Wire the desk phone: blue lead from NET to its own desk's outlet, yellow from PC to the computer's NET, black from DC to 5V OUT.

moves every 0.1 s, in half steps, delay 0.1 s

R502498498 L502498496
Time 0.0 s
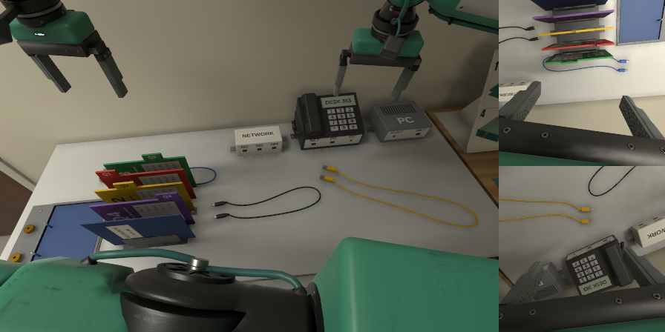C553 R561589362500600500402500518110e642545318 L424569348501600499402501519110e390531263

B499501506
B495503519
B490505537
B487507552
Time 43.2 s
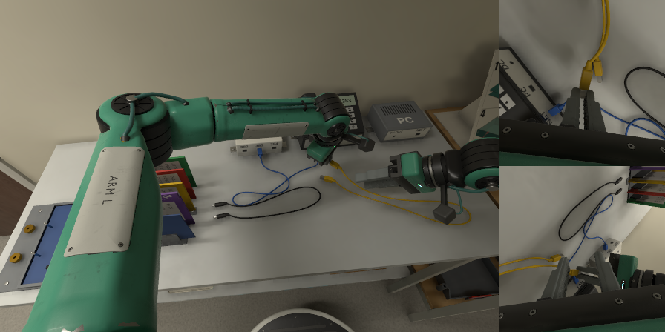C553 R561626329431566529430429494036e684581278 L550644360521596517434527430007e453568319

L493474457523554468500
R494502500 L491488451515552465500
R474512507 L490500449512552464500
R456524515500498500500 L491506451511548466500
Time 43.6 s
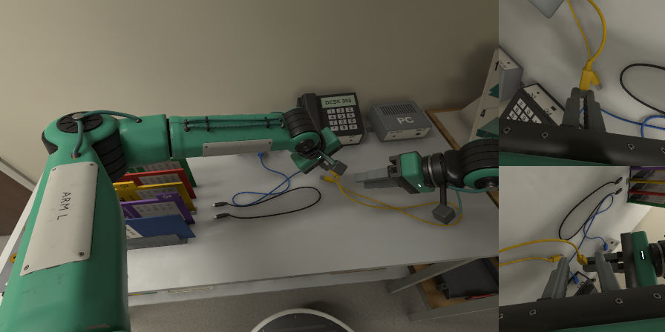C553 R561626330431566529430429494036e684580278 L549638350553583518423556471007e435571313

R456536515 L492508460508538473500
R470538510 L493506474505526482500
R486524503 L498502484504514491500
hold
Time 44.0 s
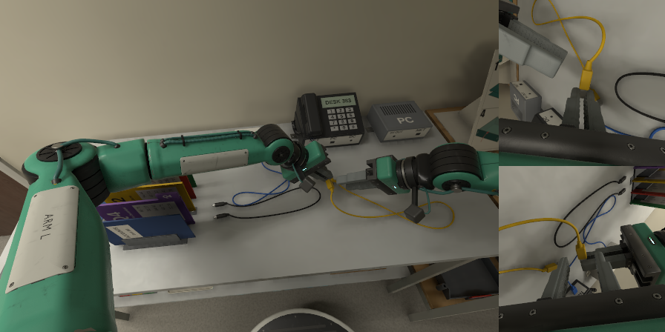C553 R553634333430566528430429494036e678588284 L547640343570571507429570493007e425580305

hold
R499498497
hold
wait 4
R482514502501502498500
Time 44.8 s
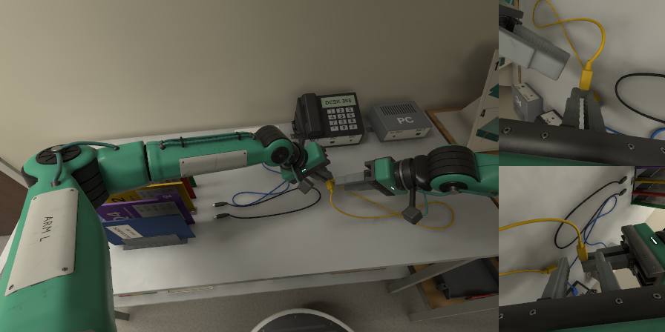C553 R553634333431566528430429494036e677589285 L547640343570571507430571494007e424581305

R466528506
R466528506 L499500497
R476520506
R489510502
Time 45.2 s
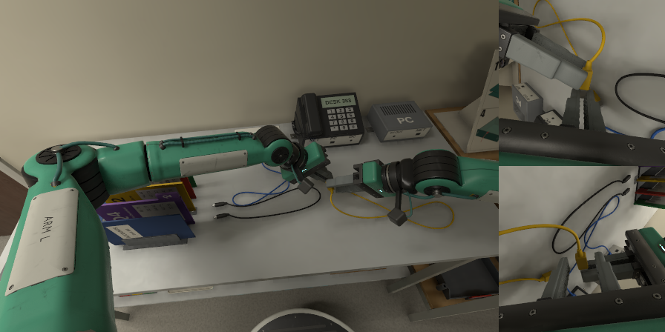C553 R548639334431567529429430494036e672594288 L547640343570571507430571494007e424581305

hold
hold
R499498497502502501464
hold
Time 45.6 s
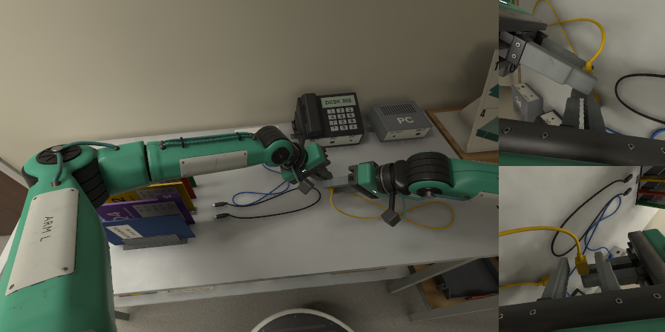C553 R546640335431567529429430494036e671595288 L547641343570571507430571494007e424581305

R499498497500500500500
hold
hold
hold
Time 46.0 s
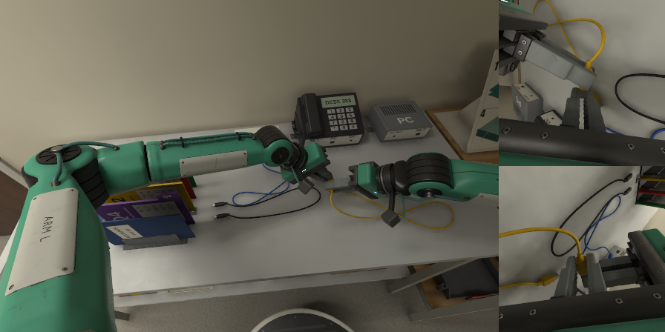C553 R546640335431566529429430494014e671595288 L547640343570571507430571494007e424581305

L501498498500500500519
hold
hold
hold
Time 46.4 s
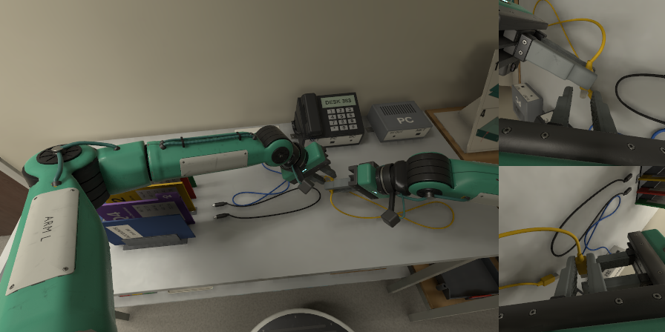C553 R546640335431566529429429494014e671595288 L548640343570571507430571494026e424581305

L486486497e494486500
L468466494
L456454492499494504500
L454452485495482513500
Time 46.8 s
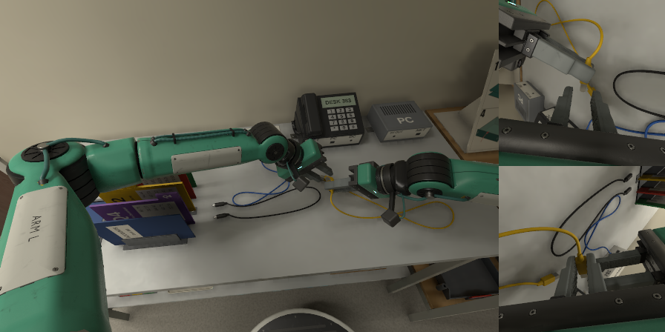C553 R546640335431566529429429494014e671595288 L543636342570571507429571493026e421578304

L465460480491468522500
L476472480489458530500
R506504511501500492500 L482478480487452534500
R519512535503500475500 L484480481487450534500
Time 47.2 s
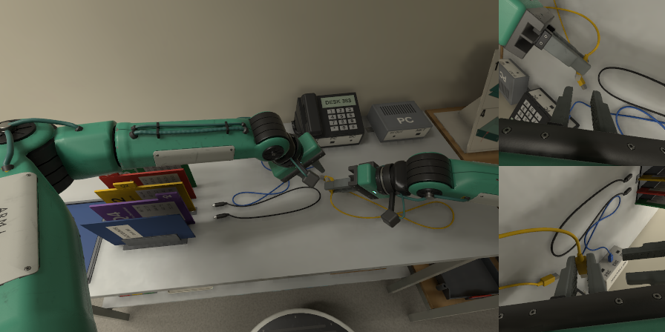C553 R546640335431566529429430494014e671595288 L537629339557581516423559474026e418566304

R529520558503500458500e468472554 L483480478483450532500e546454531
R539526577504498444500 L481480476480450529500e549454529
R546530586505498436500 L483478472477450527500
R549530590505500431500 L484478470474450524500
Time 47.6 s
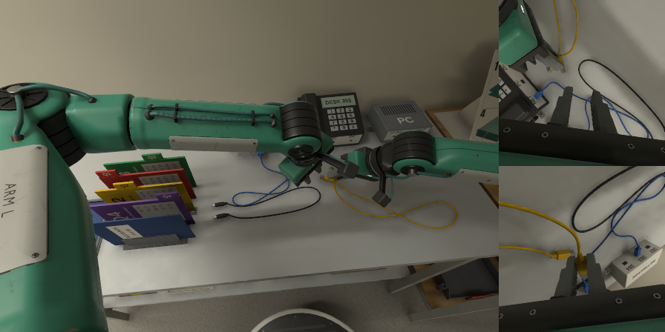C553 R554646349456585531410457492014e665590298 L533624334525595520430533436026e427556310

R544526586505500438500 L486478469472450522500
R535522576504500450500 L486478469473452520500
R522520564504500467500 L488480474476460517500
R508518552504500484500 L493486480484472513500e521484508
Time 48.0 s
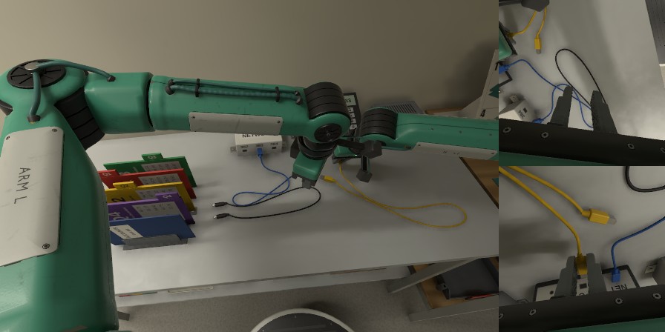C553 R562651365491594533401493491014e651585311 L530620329507599508452510413026e435551314

R499516536 L494492487491484507500
R497508518
R498502506
L501498498500500500500
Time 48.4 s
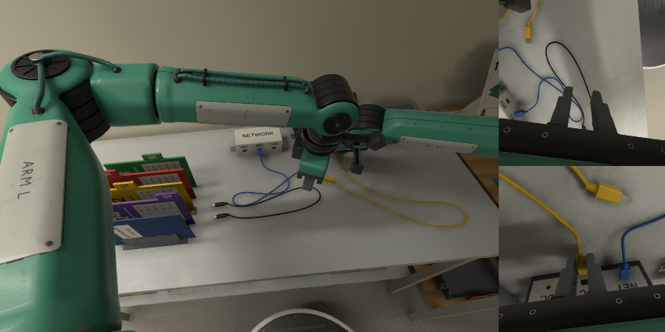C553 R563654374497594534400500491014e646586314 L529619326500600500464500407026e438549315

L501498498
hold
hold
R500500511
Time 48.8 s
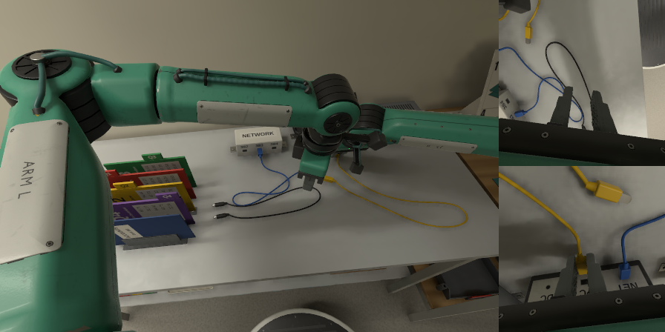C553 R563655374497594534400500491014e646586314 L529618326500600500464500407026e438549315

R502500522
R501500524500502500500
R499500519
R499498515
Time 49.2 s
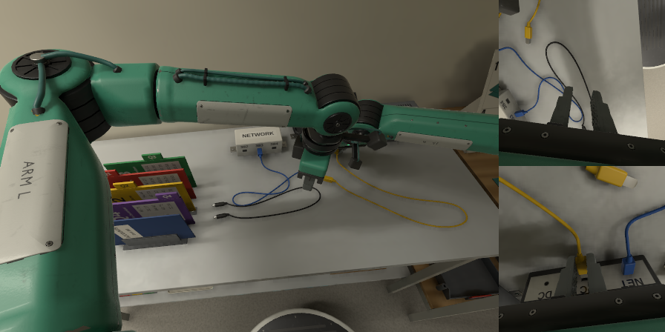C553 R563655378497594534400500491014e645586315 L529618326500600500464500407026e438549315

R498496512
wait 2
R499498502
hold
R500498504
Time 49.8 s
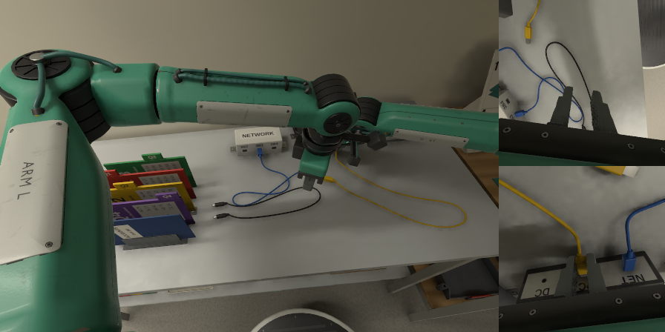C553 R563655380497594534400500492014e643586316 L529618326500600500464500407026e438549315

R498498510503500499500
R498498516
R498498521504500500500
R499498525
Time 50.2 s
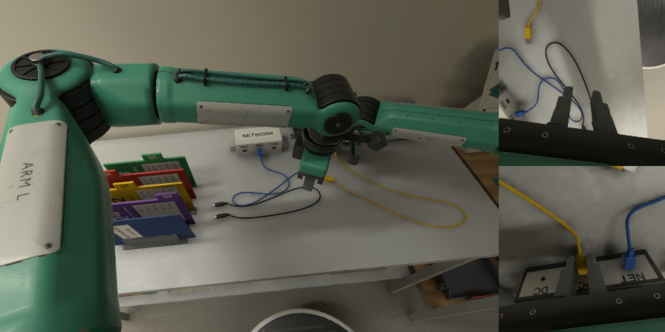C553 R563655381498594534400501492014e642586316 L529618326500600500464500407026e438549315

R498498523
hold
hold
R500498506502500501500
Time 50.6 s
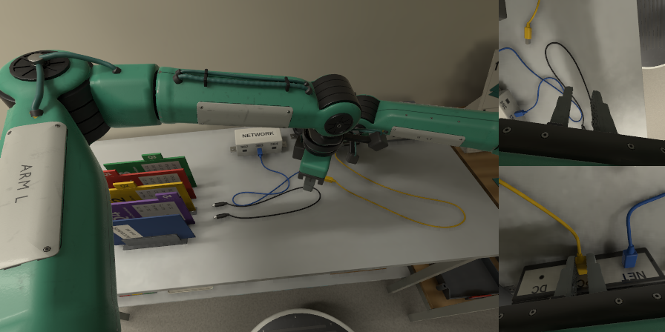C553 R563655382498594534400501491014e642586317 L530618326500600500464500407026e438549315

R501498496
R500498494500502500500
R501498492
R500498494500500500500
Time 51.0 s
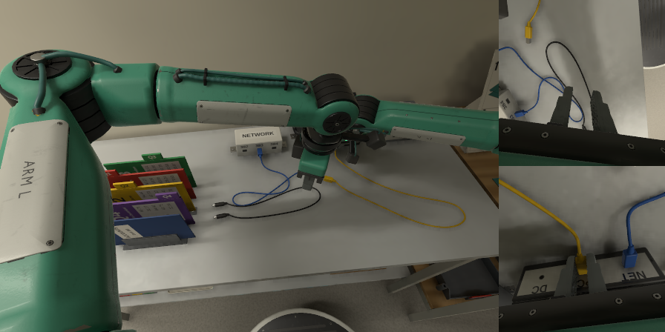C553 R563655382498594534400501491014e642585317 L529619327500600500464500407026e438549315

hold
hold
hold
R500498496500500500514
R500492496
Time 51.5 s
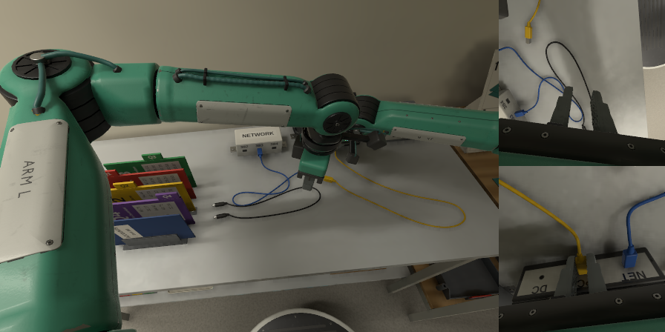C553 R563655382497594535400501491014e643585317 L529618326500600500464500407026e438549315

R501466485
R506440468499500502508
R517424440498500512500
R528422415497500525500
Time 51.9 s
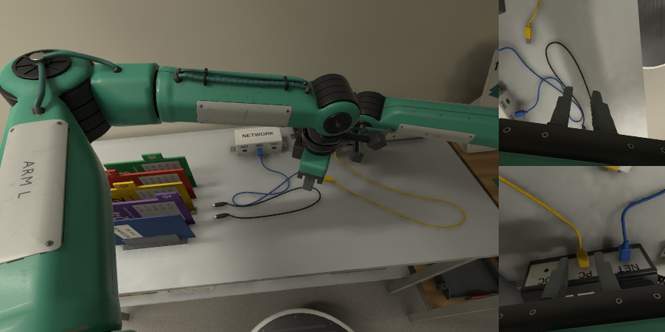C553 R563649379497594534400500491036e646583316 L529618326500600500464500407026e438549315

R537424403496500533500
R541430394495500535500 L504498501
R543446388497500535500 L519498524
R544464384496500537500 L537500548
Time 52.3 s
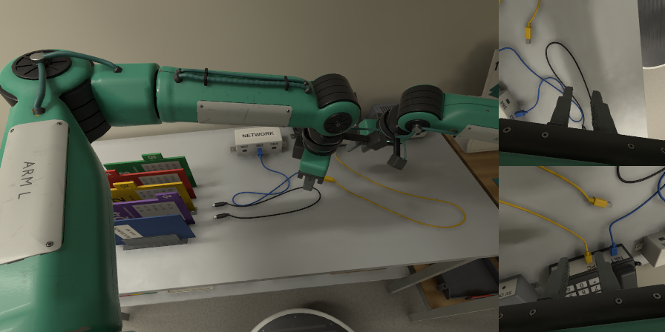C553 R569635362480592533402482491036e667578302 L530618326500600500464500407026e438549315

R547482383495500535500 L554514570500502500500
R543494388496500533500 L563536582
R533502410496500526500 L557568575e576540520
R521502440497500518500 L545592560
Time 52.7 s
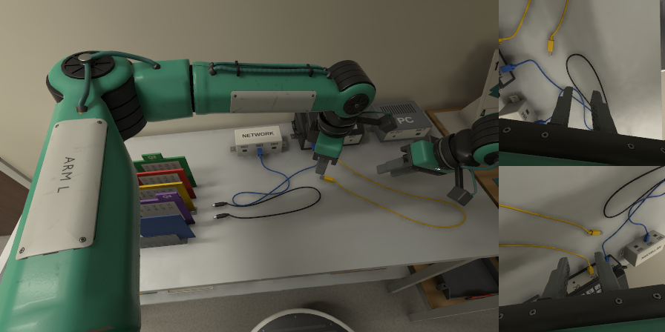C553 R580628335455584531411455492036e687573276 L541622340500600499463499407026e451553319

R508500469 L538602553503502499500
L533600547
L522582532
L508558512
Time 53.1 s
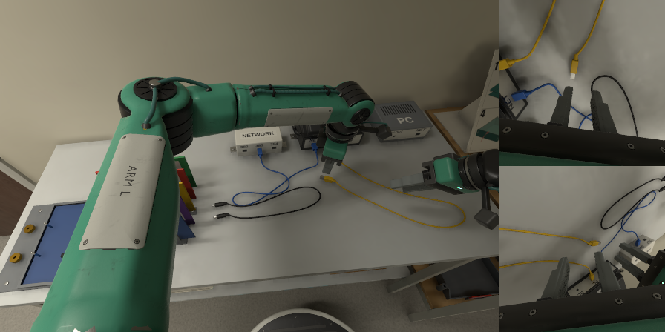C553 R583628327449580530415448493036e691570266 L550643352500600499462499407026e464565321

L500528500e511512500
R499498497 L499508497e506500500
hold
hold
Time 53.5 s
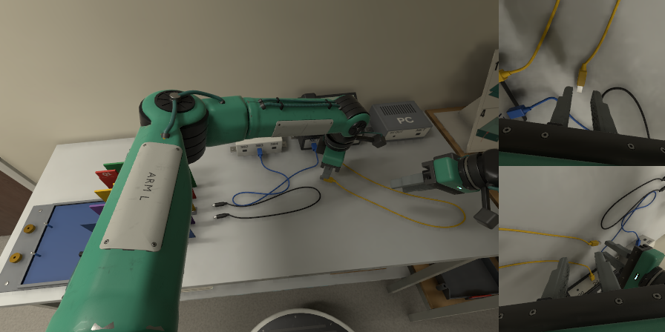C553 R583628327449580530415448493036e692570266 L551651354500600500462500407026e467569321

hold
hold
L490516505
L481532510500502500500
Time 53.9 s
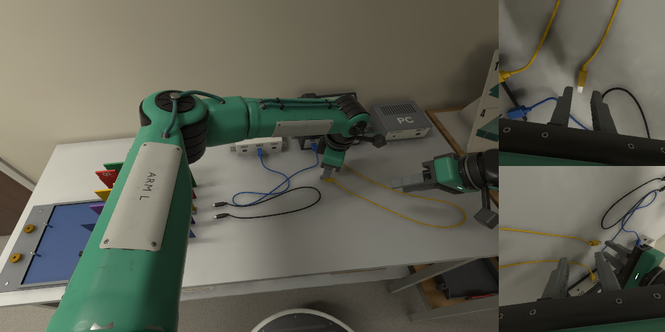C553 R583629327449580530415448493036e692570266 L551651354500600500462500407026e467569321

L482538508
L490530505
L496524500
L498514499
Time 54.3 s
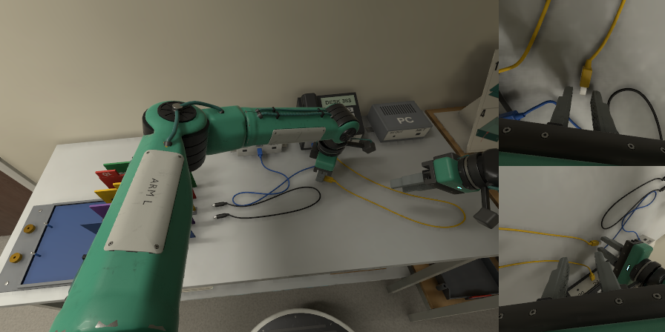C553 R583629327449580530415448493036e692570266 L548659356500600499462499408026e467574320

L499506497
hold
L499498497502500501474
hold
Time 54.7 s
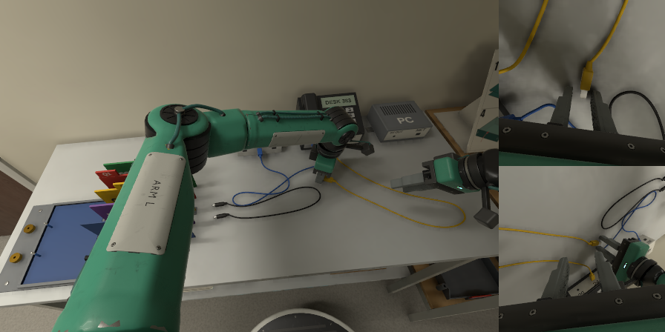C553 R583629327449580530415448493036e692570266 L548661356500600500462500408026e467575320

L499498497500500500500
hold
hold
hold
L498468495501502498500
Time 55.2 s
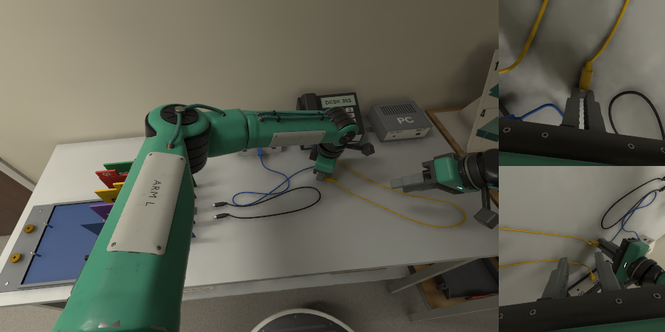C553 R583629327449580530415448493036e692570266 L548661356500600500462500408007e467575320

L498442493504506495500e481464505
L497442492513524488500
L498456489523542479500
L499464487527552474500
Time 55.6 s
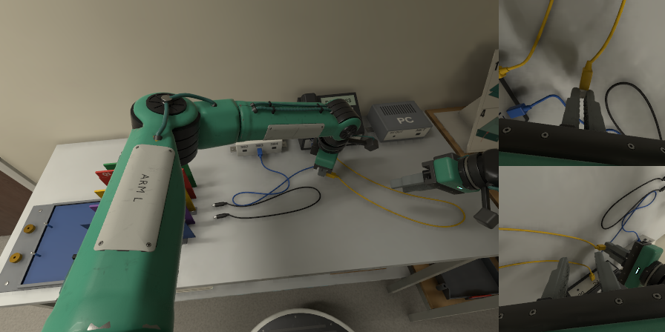C553 R583629327448580530415448493036e692571266 L548652355504600504454506411007e462569320

R494496498499500502500 L499466485528554472500
R474488501500500506500 L501466481528554472500e430500482
R447480505499500513500 L500468478528552472500e429498479
R417484509498500523500e471528553 L499474474525552469500
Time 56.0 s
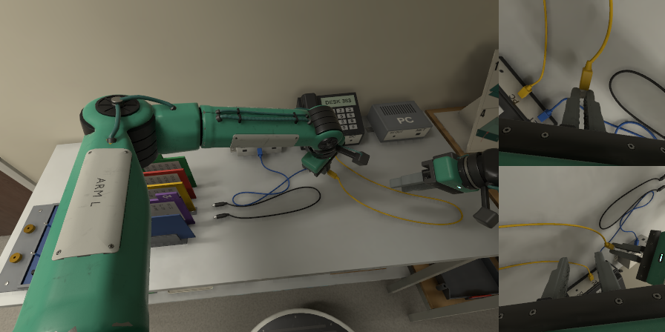C553 R581628327447579530416446493036e691571267 L548645353528594519428534439007e446568317

R399498511498500527500 L497482469519552467500
R399518513499500525500 L496488466514552465500
R413538514499500519500 L495496464511548466500
R437538512 L496496471508538473500
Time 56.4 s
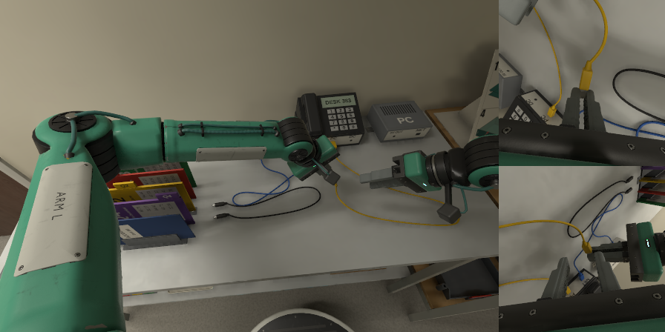C553 R562628330434569529426433494036e684580279 L548641347557581516423559475007e431571311

R462528509 L497496480505526482500
R483514504 L498498489504514491500
hold
R499498497500500500500
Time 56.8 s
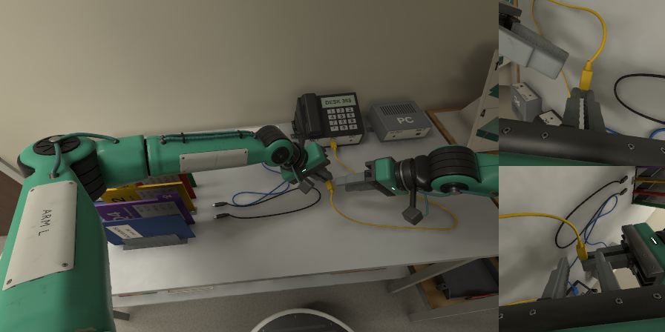C553 R553634333431567528429429494036e677588285 L547641343570571507429570493007e425577306

hold
R498500499
R487510501
R476522501502500501500
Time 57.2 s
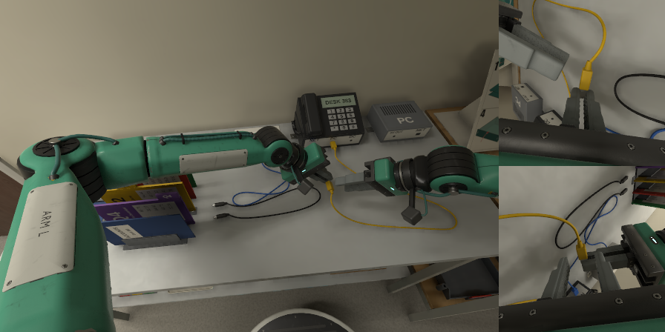C553 R553634333431567528429429494036e677588285 L547641343570571507430571494007e424577306

R473524504
R476520506
R481514504
R489508500
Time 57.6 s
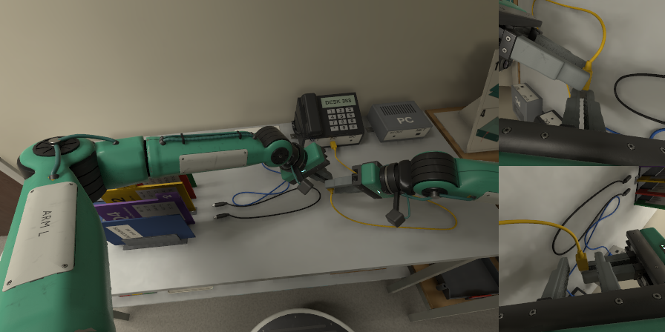C553 R548639334431566529430429493036e673593288 L547641343570571507430571494007e424577306

R494502500
hold
hold
R501498498500502500464
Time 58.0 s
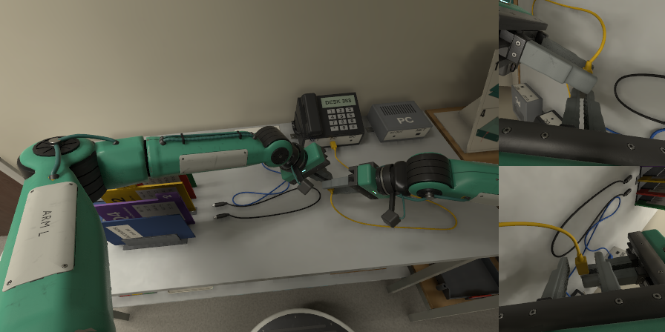C553 R546641335431566529430429493036e671595288 L547641343570571507430571494007e424577306

hold
hold
hold
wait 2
L499498497500500500519
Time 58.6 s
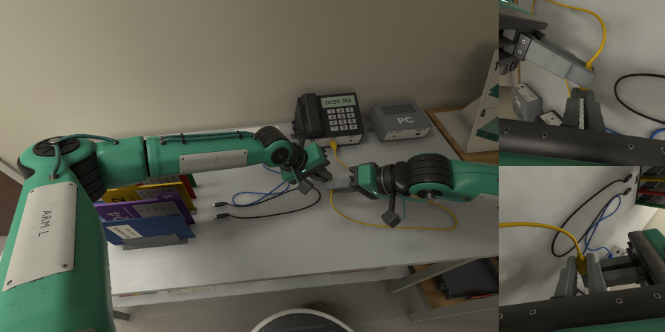C553 R546641335431566529430429494014e671595288 L547641343570571507430571494007e424577306

hold
hold
hold
L488486498
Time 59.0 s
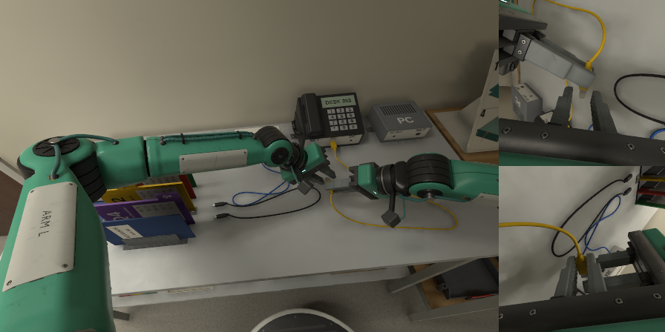C553 R546641335431566529430429494014e671595288 L547641343570571507430571494026e424577306

L466464493
L446436490500500500540
L436410484500500500540e439450468
R512500502501500496500 L432394481500500500540e439442464
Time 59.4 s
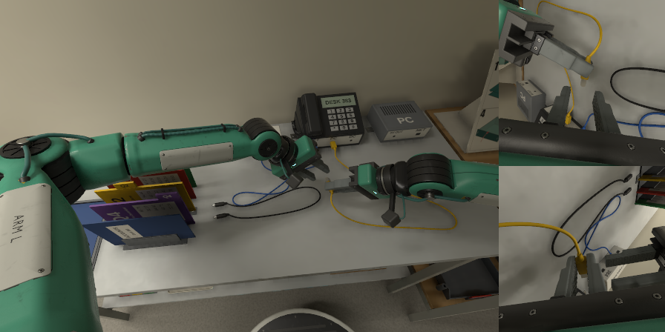C553 R546641335431566529430429494014e671595288 L539631342570571507430571494043e418573303

R539504515502500490500e515470499 L436390478500500500526e441446458
R570508529501500481500 L440388477e444452455
R596512541501500475500 L440386477e453450456
R609514546503498471500 L442388478
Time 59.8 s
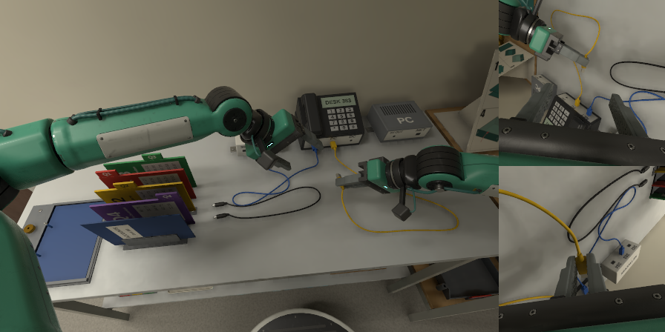C553 R557642339438572530423436493014e675589287 L525607337570571507430571494079e404561294

R616512549503500469500 L442386478
R618512550503500469500 L440384477
R616514549501500468500 L440386477e467460453
R615514551501500468500 L440388477e472460455
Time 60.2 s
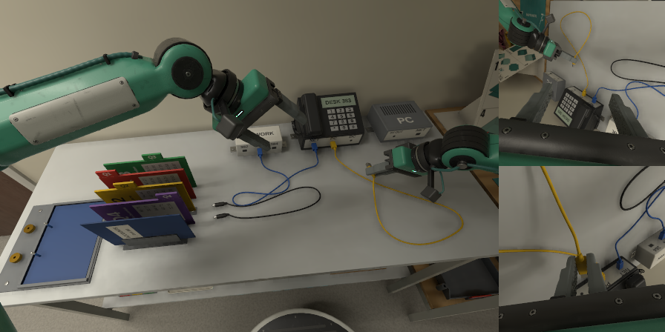C553 R582645350455584531411455492014e682580283 L512583333570571507430571494079e395552283

R615512551503500469500 L441394480e474464456
R616512549503500469500 L451410483
R616512549503500469500 L466432487
R616512549503502469500 L480460490497500501500
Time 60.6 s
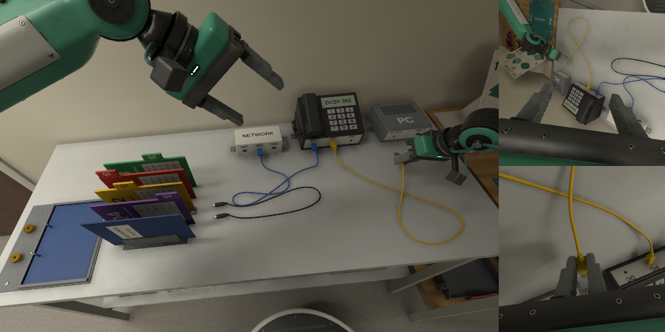C553 R604648360472590532404473491014e684575280 L502564329571570507430571494079e388544273

R616512549503500469500
R601514549502500473500
R573514549502500479500 L501500498
R540514545502500488500e483504528
